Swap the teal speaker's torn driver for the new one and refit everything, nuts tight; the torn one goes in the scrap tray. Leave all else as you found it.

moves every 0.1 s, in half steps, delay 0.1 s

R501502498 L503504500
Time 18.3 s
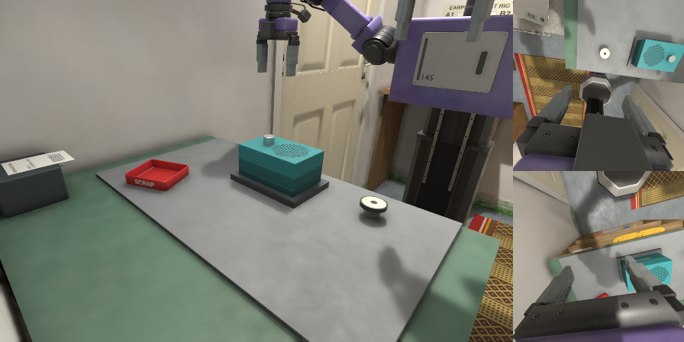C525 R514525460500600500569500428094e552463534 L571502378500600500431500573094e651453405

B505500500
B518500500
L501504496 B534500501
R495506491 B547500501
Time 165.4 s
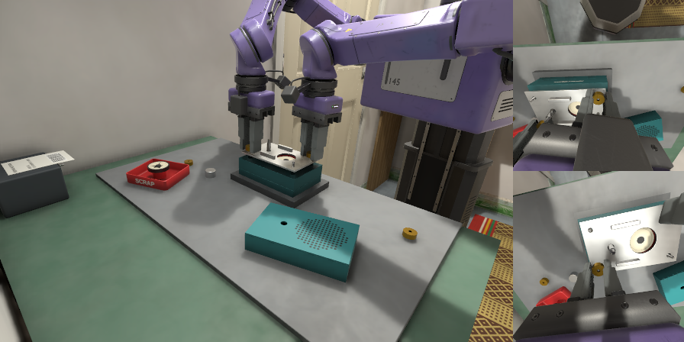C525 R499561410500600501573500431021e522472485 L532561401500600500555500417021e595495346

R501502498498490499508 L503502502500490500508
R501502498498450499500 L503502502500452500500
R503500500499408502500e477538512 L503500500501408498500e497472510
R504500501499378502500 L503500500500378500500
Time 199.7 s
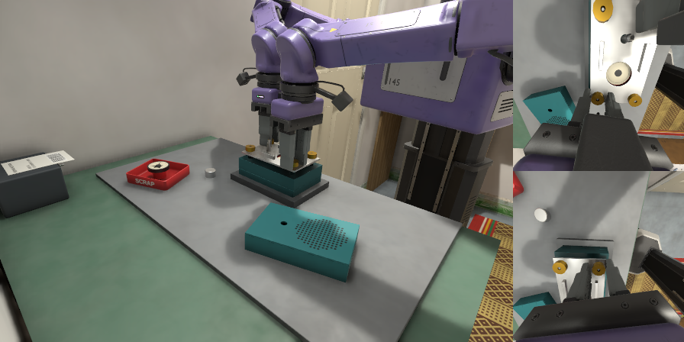C525 R510561422500600499532500595029e514485504 L521561389500600499563500578029e594492348

R502502501499368502500e489544501 L503500500499368502500e495468516
R503502500499368502500 L503500500499368502500
R503500500502368501500e491542498 L502500501500368500500e494468521
R503500500500376500500 L503500500502374501500
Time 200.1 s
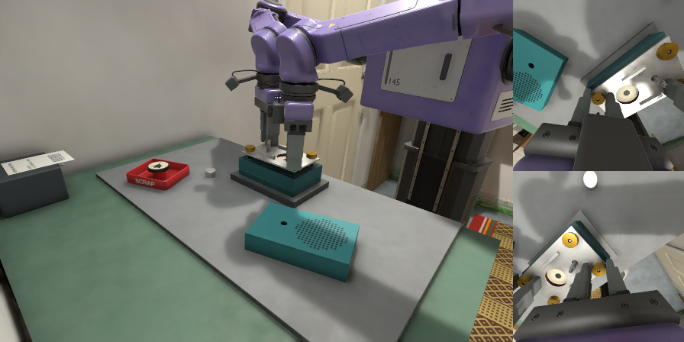C525 R510561422500600500460501592029e512490505 L521561389500600499495501600029e594487350

R503502500500414500500 L503502500502414501500
R502502501499458502500 L503502500500458500500
hold
R503500500500498500484 L504500501500498500484
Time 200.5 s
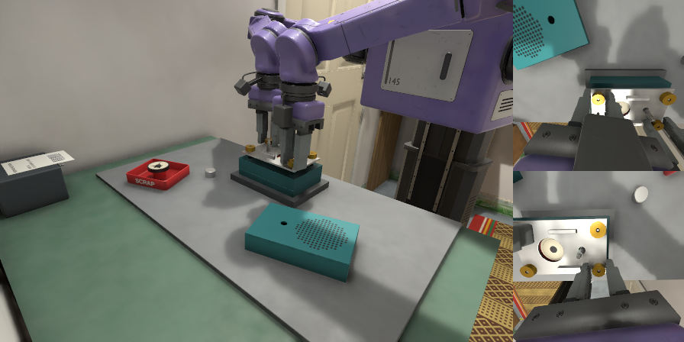C525 R510561422500600500416500555029e511495506 L521561389500600500440500580029e594481353

hold
hold
hold
R503500500500508500500 L503500500500510500500
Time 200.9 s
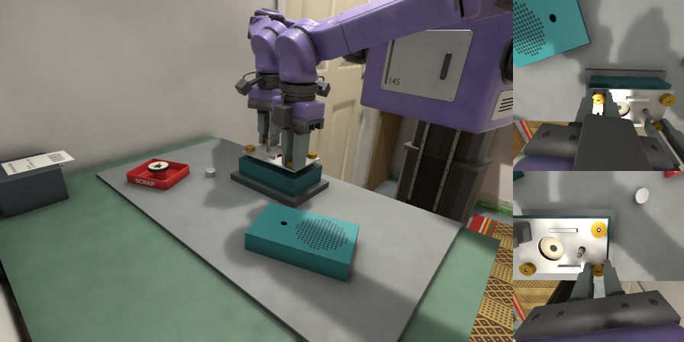C525 R510561422500600500416500554021e511495506 L521561389500600500440501580021e594481353

R503500500500548500500 L503500500500548500500e495530491
R503500500500592500500 L503500500500590500500
R503500500500622500500e506474489 L503500500500620500500e495550481
R503500500500630500500 L502500501500632500500
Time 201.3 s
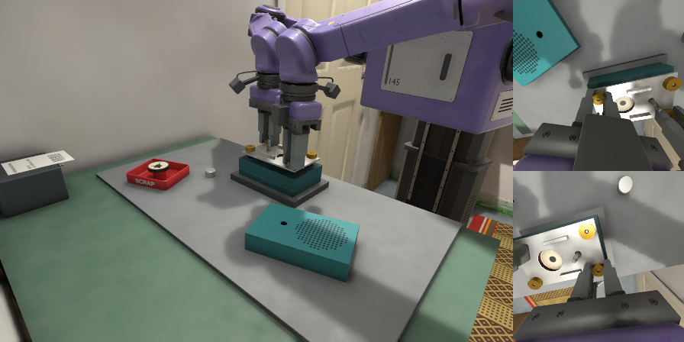C525 R510561422500600500440500580021e512493506 L521561389500600499471501596021e594484351

R503500500500632500500e506472487 L503500502500634500500e496550486
R503500500500634500500 L503500502501632498500
R504500498500634500500 L503500502501632498500e495550491
R504500498500634500500 L503500502501632498500
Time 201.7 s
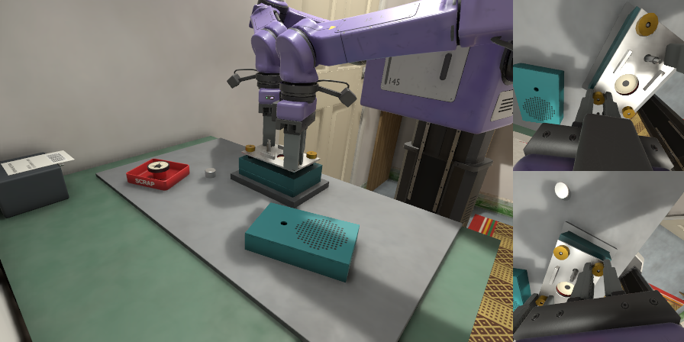C525 R510561422500600500518500598021e513486505 L521561389500600499551501586021e594491348

R504500498500632500500e512466479 L503500502501634498500e495550493
R504500498500632500500 L503500502501634498500
R504500498500634500500e515468478 L503500502501634498500e497550498
R504500498500634500500 L503500502503632500500
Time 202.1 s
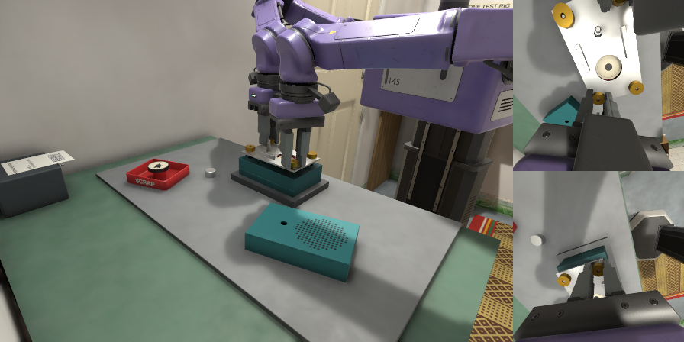C525 R510561422500600500585500553021e516479503 L521561389500600499598500519021e594499346

R504500498500634500500 L503500502503632500500e494548501
R504500498498632499500 L503500502501634498500
R502500497498632499500e523462468 L503500502501634498500e495546506
R502500497498634499500 L503500502501634498500
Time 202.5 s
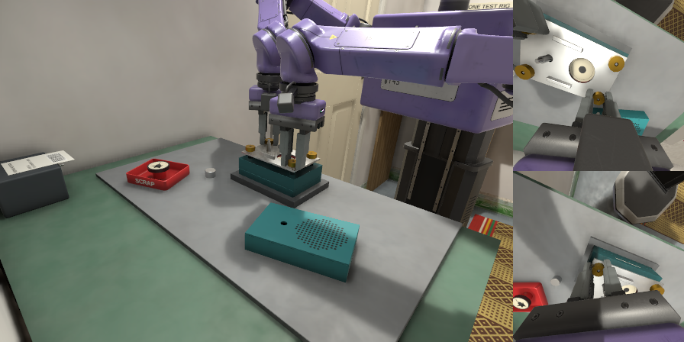C525 R510561422500600500596500472021e520470499 L521561389500600499580500440021e594506346

R502500497500634500500e529466464 L503500502501632498500e495544509
R501500498500634500500 L504500501501632498500
R501500498500632500500 L504500501500634500500e497546510
R501500498500626500500 L504500501500626500500
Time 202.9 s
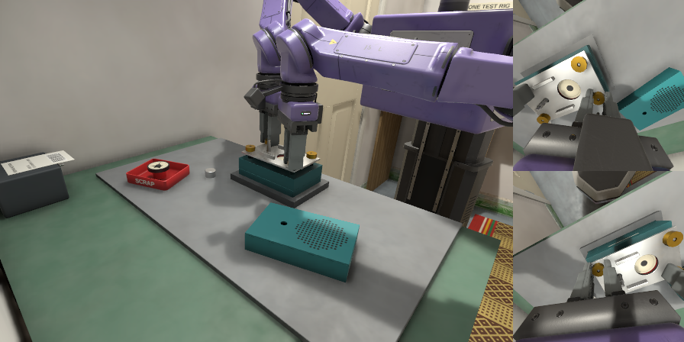C525 R510561422500600500543500410021e526463494 L521561389500600500509500400021e594513346

R501500498500586500500 L504500501500588500500
R501500498499544502500
hold
hold
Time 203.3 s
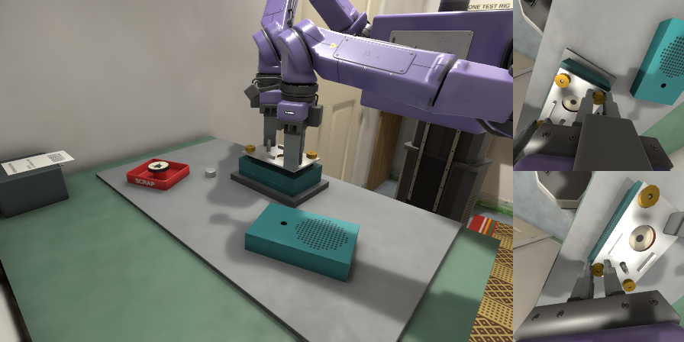C525 R510561422501600500496500400021e532457489 L521561389500600500461500408021e593518347

hold
R501500498499498502510e490512497 L504500501500498500510
R501500498499490502508e487514500 L504500501500492500508
R501500498499454502500 L504500501500456500500e495492503
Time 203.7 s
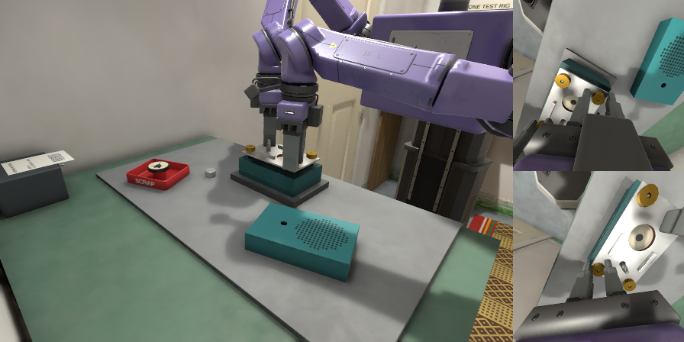C525 R510561422501600500495500400031e532457488 L521561389500600500461500408030e594518347

R502502501502416501500 L503502500500416500500
R503502502502388501500e459544526 L502502501500390500500e496474499
R502502501500382500500 L502500501500382500500
R502502501500380500500 L502500501500380500500e496476502
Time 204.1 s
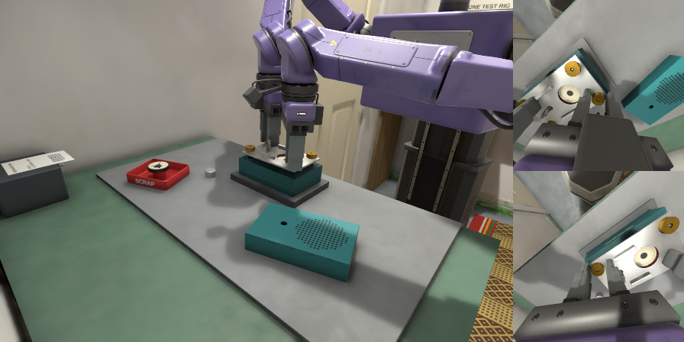C525 R510561422500600500546500411029e527461492 L521561389500600500511500401029e594514346

R502500501500380500500 L503500500499380502500
R504500501499380502500e467548522 L504500501500380500500
R504502501499380502500 L504500501500380500500
R502502501500380500500e472550516 L503500500500380500500e498472503
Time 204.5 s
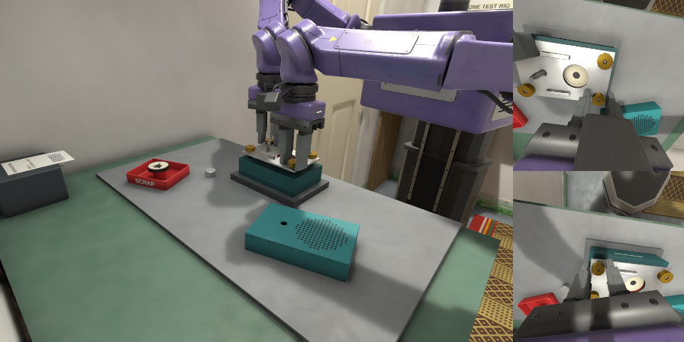C525 R510561422500600500594500467029e521468497 L521561389500600500576500435029e594508346

R502502501500380500500 L503500500499380502500
R502500501500380500500e476548511 L503500500499380502500e496474505
R503500500499380502500 L503500500500380500500
R503500500499382502500 L503500500502380501500e497472507
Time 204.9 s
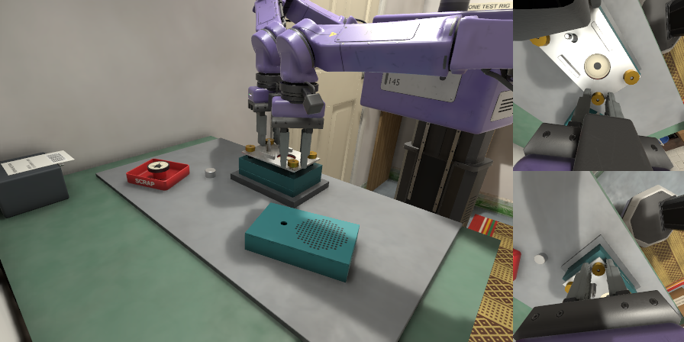C525 R510561422501600500591500541029e517476501 L521561389500600499600500506029e594502346

R503502500499382502500 L503502500502380501500
R502502501500380500500e485544503 L503500500500380500500e496472512
R502502501500380500500 L502500501500380500500
R502502501500380500500e486544502 L502500501500380500500e493472515
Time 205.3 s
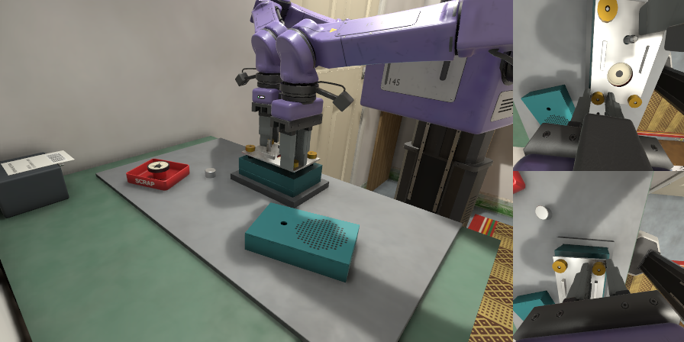C525 R510561422501600500539500592029e514483504 L521561389500600500569500573029e594495347

R503502500499388502500 L502500501500386500500
R504500501499422502500 L503500500500422500500
L504500501500462500500
R503500500500490500500
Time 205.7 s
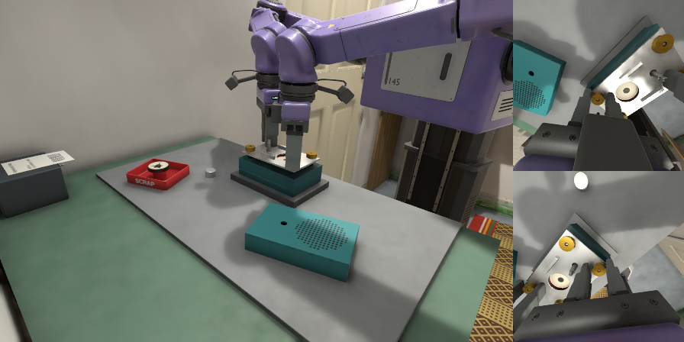C525 R510561422500600500479500598029e512489505 L521561389500600500514500599029e594489349

R503502500500498500484 L503502500500500500484
L503502500
hold
hold
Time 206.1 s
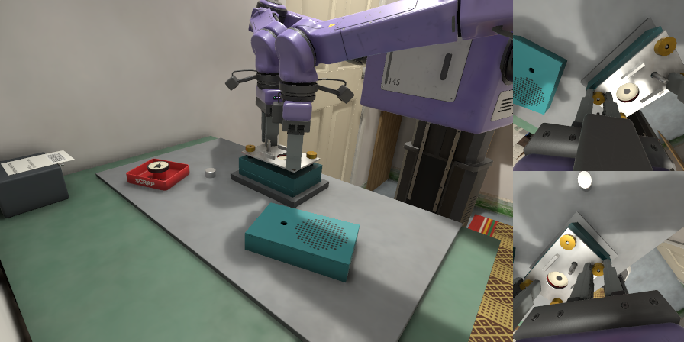C525 R510561422500600500476500597022e512489505 L521561389500600499512501599022e594488349

R503500500500508500500 L503502502502508501500
R503500500500544500500e500496490 L503502502500542500500e495528496
R503500500500584500500 L503502502500582500500
R503502500500610500500 L503502502500610500500
R503502500500620500500e508470483 L503502502500620500500e498544493
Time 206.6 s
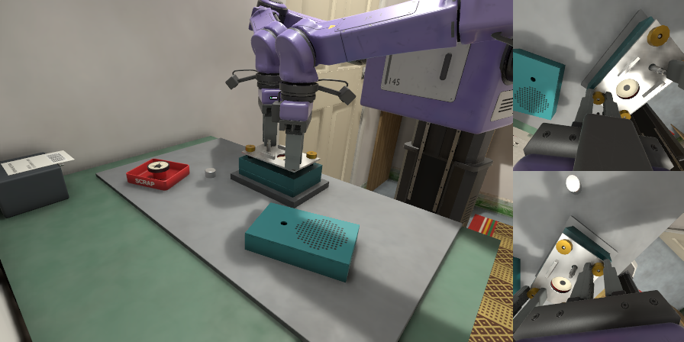C525 R510561422500600500499500600022e513487505 L521561389500600499534501594022e594491348

R503502500500622500500 L503502502500622500500
R504500498500622500500 L503502502501622498500e497548495
R504502498500622500500 L503502502501624498500
R504502498500622500500e513470477 L503502502501624498500e496546499
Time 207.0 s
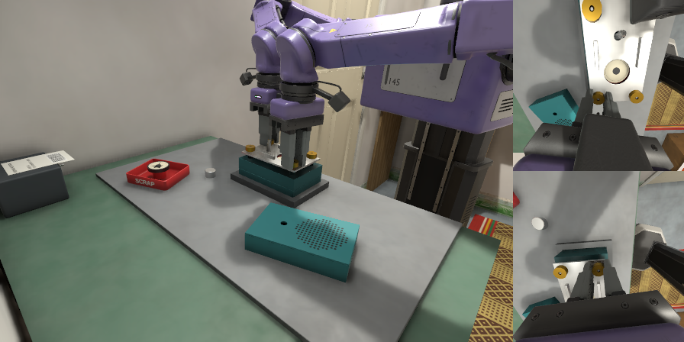C525 R510561422500600500568500574022e515481503 L521561389500600499589500546022e594497347

R504502498500622500500 L503502502501622498500
R504500498500622500500 L503502502501622498500e493546502
R504502498500622500500e517466473 L503502502501622498500
R504502498500622500500 L503502502501624498500
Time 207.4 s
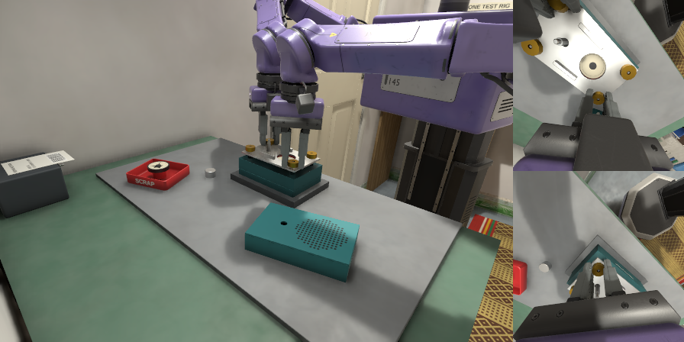C525 R510561422500600500600500507022e518473500 L521561389500600499596500472022e594504346

R503502500498622499500 L503502502501622498500e494542508
R501502498498622499500 L503502502501622498500
R503500500500622500500e527466466 L504502501501624498500e495540509
R503500500500622500500 L504502501500624500500
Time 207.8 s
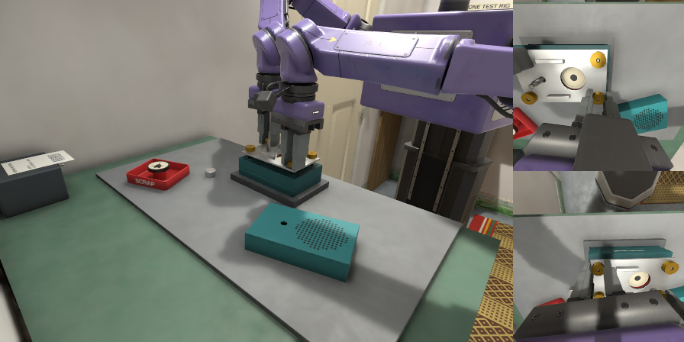C525 R510561422500600500571500429021e524464495 L521561389500600500542499409022e593512346

R503500500500622500500 L504502501500624500500e497544510
R504500498500616500500 L503502500500616500500
R504500498500582500500 L503502500500582500500
hold
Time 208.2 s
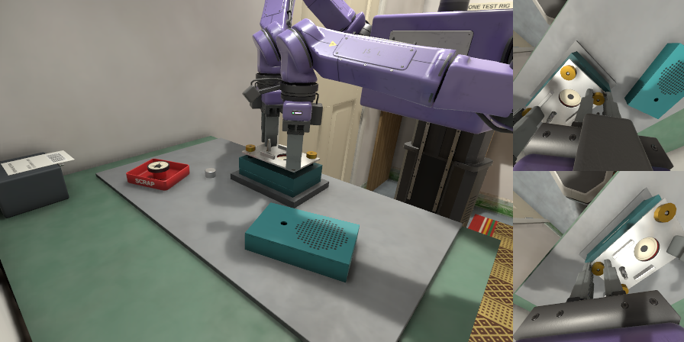C525 R510561422500600500506500400022e531458489 L521561389500600499471499404022e593518347

L504502501502512501500
hold
hold
R502500497498502499510 L504502501500500500510
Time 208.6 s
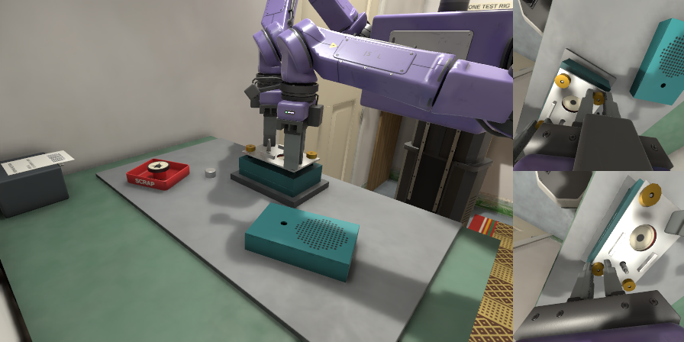C525 R510561422500600500496500400021e531457489 L521561389500600499461499408021e594518347

hold
hold
hold
R503496502 L502498501
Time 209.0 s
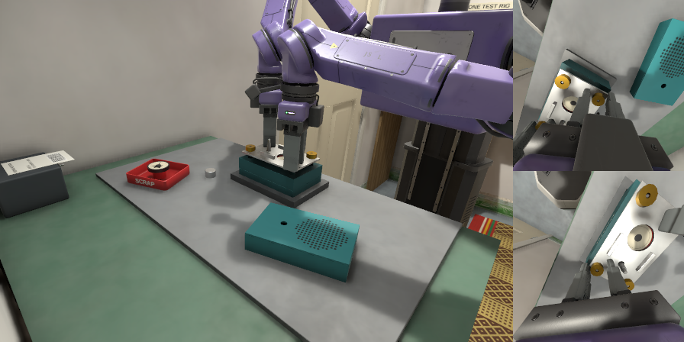C525 R510561422501600500495500400031e531457489 L521561389500600499461499408031e594518347

R503472502e499498507 L502484501
R503448500500492503500e502494517 L504470495500498500500
R503452500500454503500 L512462463500486500500
R504476501500410500500 L520464427500472500500e528480468
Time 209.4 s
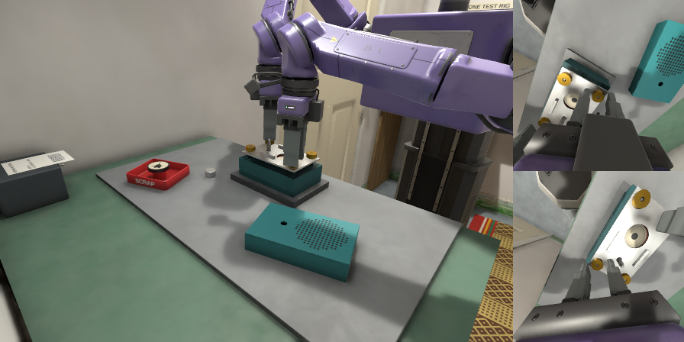C525 R510555422500600500499500400031e532456491 L521558388500600499462499408031e593516347

R502496501500382500500 L525480395500462500500e545490457
R500502500500372500500 L527498383500458500531e549502458
R500502500500370500500 L528514379500458500500
R502500494500376500531 L531520381500458500500
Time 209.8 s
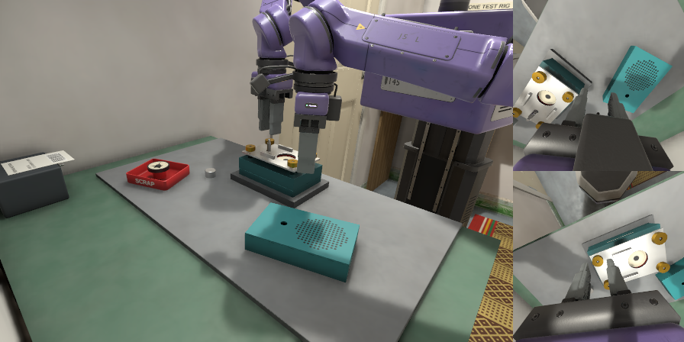C525 R510553422501600500573499431031e525463498 L525555367500600500487500401062e604514337

R504496457500400500500e474544469 L531524381500458500500
R503492416500430503500e483540425 L530528383500458500500
R504492383500448503500e492540394 L527532386500460500500
R503494374500456500500e503544384 L527536393500462500500
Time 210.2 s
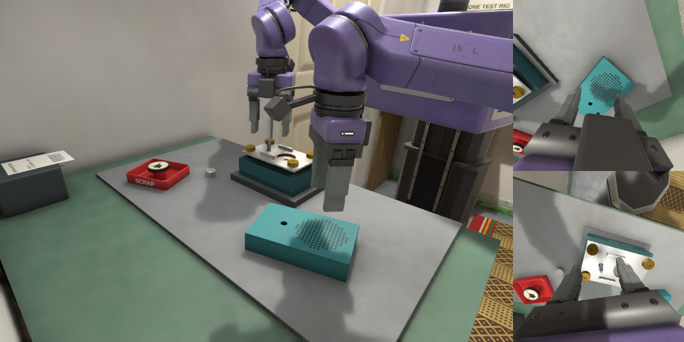C525 R510552410500600500597500477062e521470489 L530559346500600500514500401062e614515332

R504500373500456500500e511552381 L523534411500468500500
R503506377497458500500e518560381 L519530431499474502500
R503514377497458500500e528572379 L512524456497482500500
R504526383497458500500e537584381 L509518476497482500500
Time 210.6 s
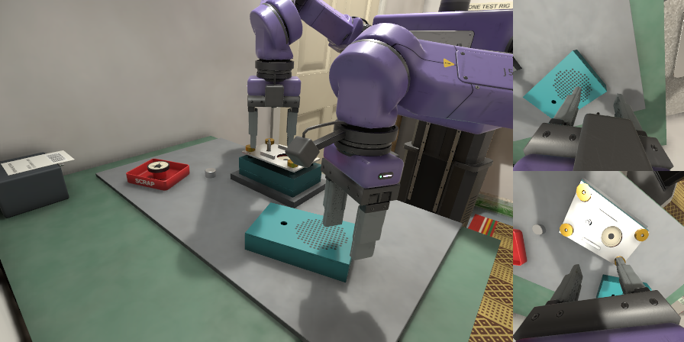C525 R510552389501600500600499501062e523476474 L533565333500600500530500405062e618517330

R504542396499460502500 L505512491500452500500
R503556416499464502500 L504506498500414500500e490494503
R504558444498472503500 L502500501500388500500
R504552470498480503500 L502498504500378500500e490486503
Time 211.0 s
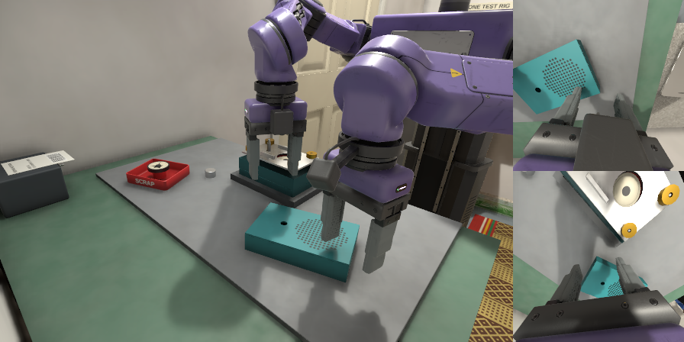C525 R510560371501600501597498526062e530490454 L534567330500600500562500421062e619516329

R502536488498486503500 L502498504499376502500
R501524498499492502500 L503500502499376502500e490488503
R502512501 L502500501500376500500
L502502501500384500500
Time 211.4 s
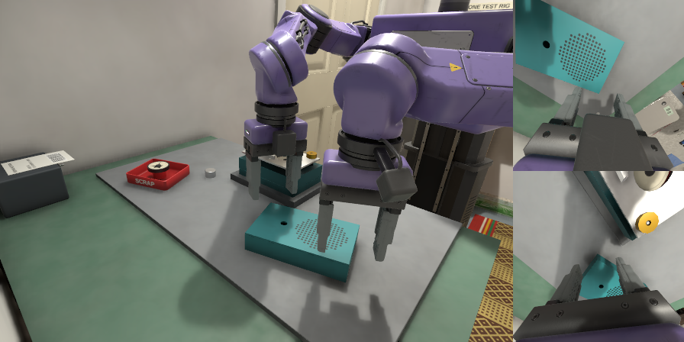C525 R510566368500600500594500534062e534497449 L534566331500600499600500497062e619512329

L502502501500418500500
L503500502500456500500
hold
L503500502500496500500
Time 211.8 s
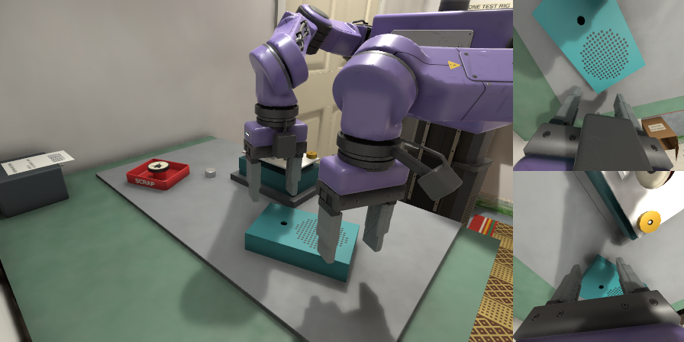C525 R510566368500600500594500534062e534497449 L534566331500600500594500534062e619510329

hold
R503502502
R503502502500498500500
hold
hold
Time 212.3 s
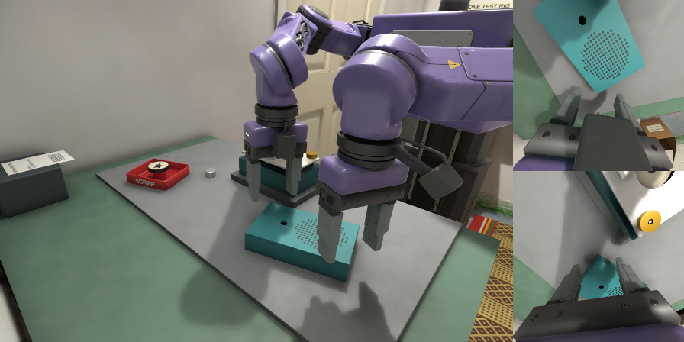C525 R510567368500600500594500534062e534498449 L534566331500600500594500535062e619510329

R502522507 L501522498e491520505
R501542508 L500544497500502503500e488528506
R501554508 L498556499e489534507
R502548504 L500548500e489528507
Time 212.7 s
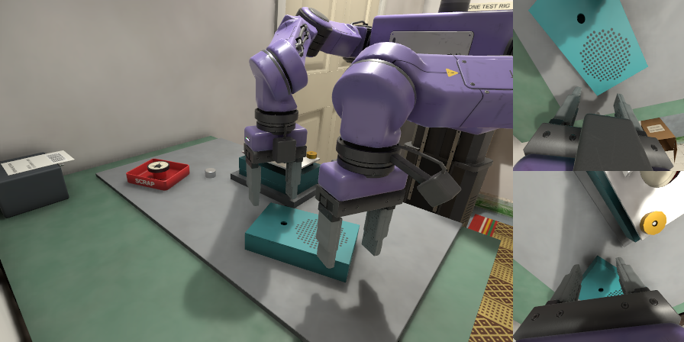C525 R510571369500600500594500535062e533500449 L533571331500600500594500534062e619513329

R505538504 L502538501e489520507
R505524504 L504524501500500500500e489516507
R502512504 L503512502e488508506
L503506502
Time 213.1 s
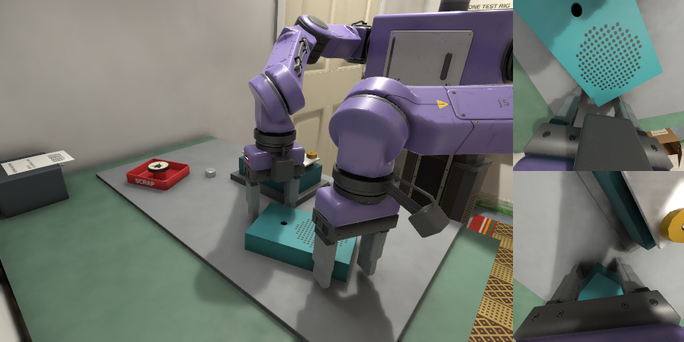C525 R510577368500600500594500535062e534503448 L533577330499600500594500534062e619515329

hold
hold
R505500504499500502464 L503500500500500500464
hold
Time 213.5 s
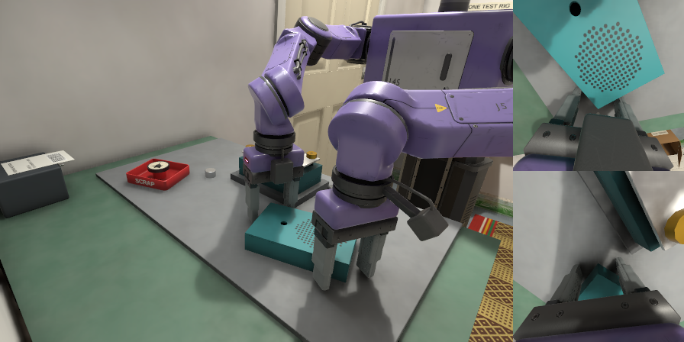C525 R509578368500600500594500535062e534504448 L533578331500600500594500534062e619516329

hold
hold
R510498497
R511488499498500499500 L497490510
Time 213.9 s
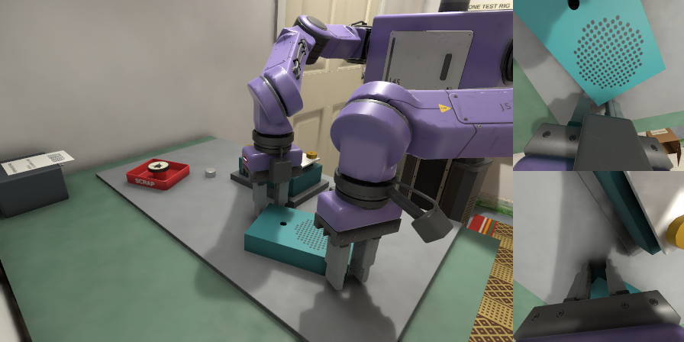C525 R508578369499600500594501535029e533503449 L534578329500600500594500534030e619516329

R511474499498500499497 L497476510502502501496
R513448506498504499500 L495448516502504501500
R515426517498508499500 L491426524502508501500
R515412535498512499500 L486410540502512501500e475466508
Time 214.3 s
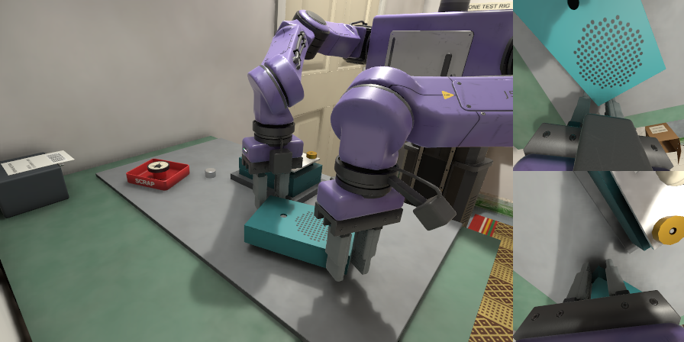C525 R509572370499600500594501533028e533500450 L533572330500600500595500533029e619514329

R515412555498514499500 L484412559502514501500e467470512
R513422574498514499500e461434574 L480422576502514501500e465472515
R509434584500512497500 L480434589502514501500e462472518
R509446592498512496500 L478446598502514501500e460476522
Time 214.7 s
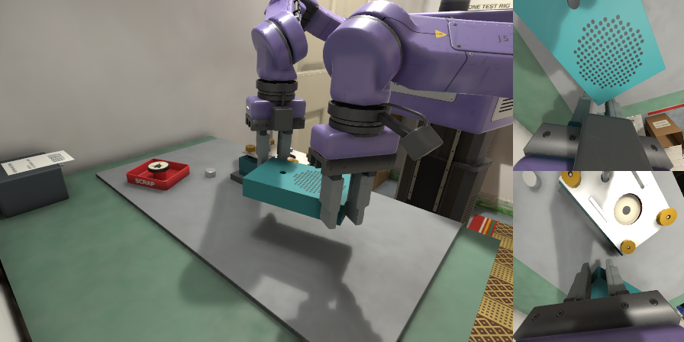C525 R509556383499600500597501524028e525483465 L530556340500600499597500524029e615506330

R508456596500512497500 L479456603502516501500e454480525
R508466602500514497500 L478466608502516501500e448484530
R509474604500514497500 L478474611502516501500e445488533
R508482606500514497500 L478482613502514501500
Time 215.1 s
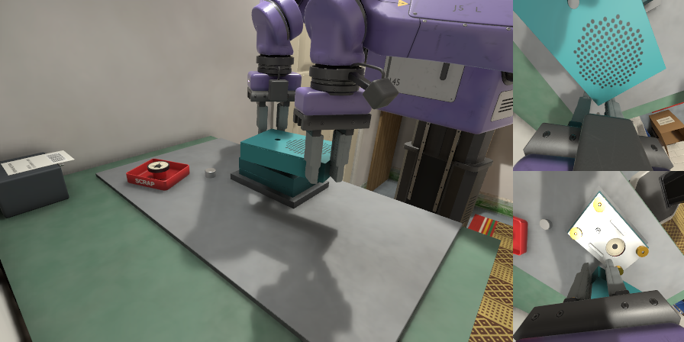C525 R509550399499600500599501516028e521476479 L527550355500600499599500516028e610503333

R506488605500514497500 L477488615502514501500
R506496602500512497500 L478496613503514500500
R506502595500512497500 L479502606504514501500e448502543
R507512575500510497500 L484512590503512502500e454512538
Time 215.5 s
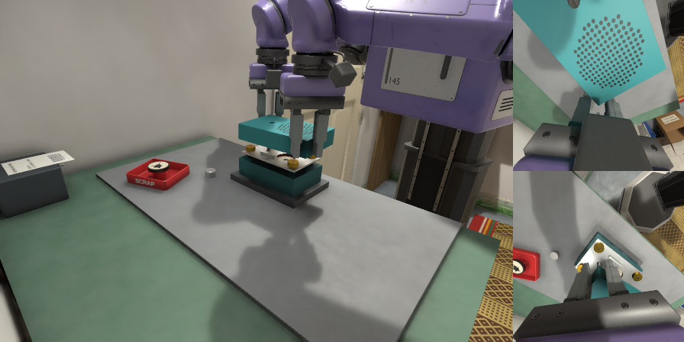C525 R509548421500600500600500507028e520470502 L522548375500600499600500507028e600500341

R507520552500508500500 L489522568503508502500e468522528
R507522526 L495524542
R508520506 L498520524
R507512495 L502512514
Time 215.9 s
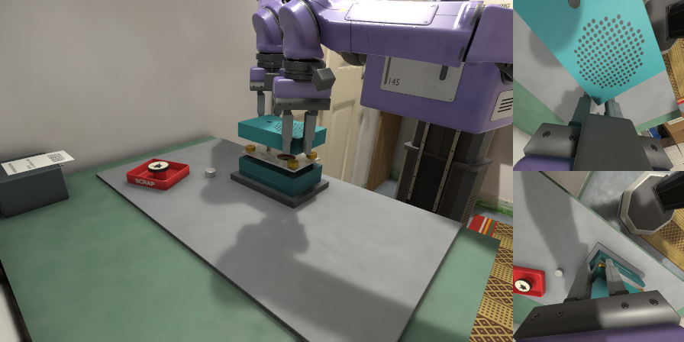C525 R509551429499600500600501503028e520471509 L521551382500600499600500503028e596502343

L501506511
R507502495
hold
hold
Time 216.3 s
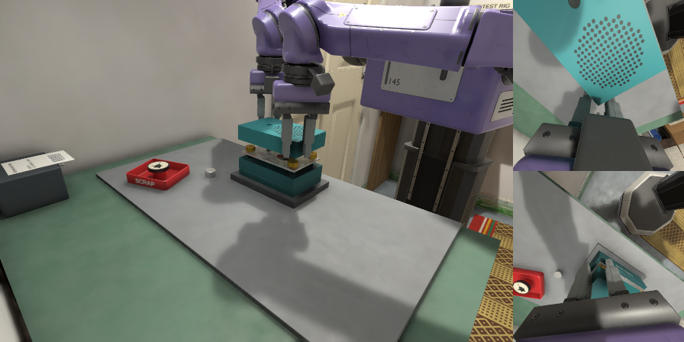C525 R509553429499600500600501503028e520471509 L521553383500600499600500503028e596503344

L501500511
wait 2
R508516493498500499500 L501516511502502501500
R509532492 L501532511
R509542492e485524480 L501542508503502500500
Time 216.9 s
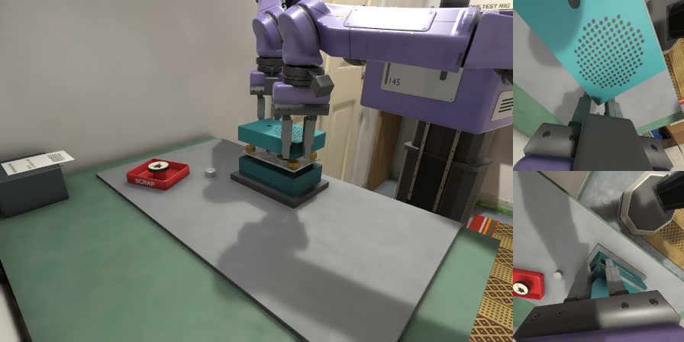C525 R510554429499600500600501503028e520471509 L521554383500600499600500503028e596503344

R507538491498500499500e485524483 L500540510
R506530492 L501532511
R505522494 L501522511
R508512493 L503512512
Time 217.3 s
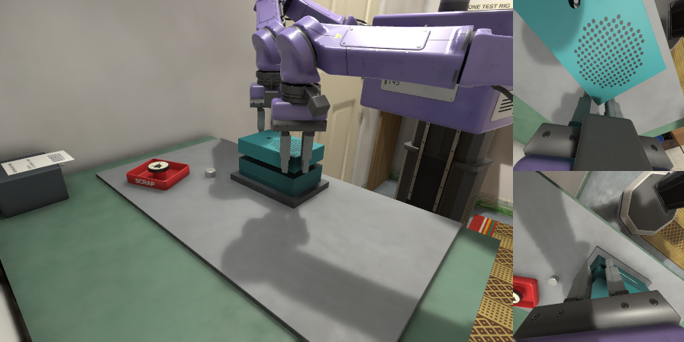C525 R510561429500600501600500502028e518474507 L520561382500600499600500502028e596506344

hold
hold
hold
R505502494 L500502513
R505506494 L502506514
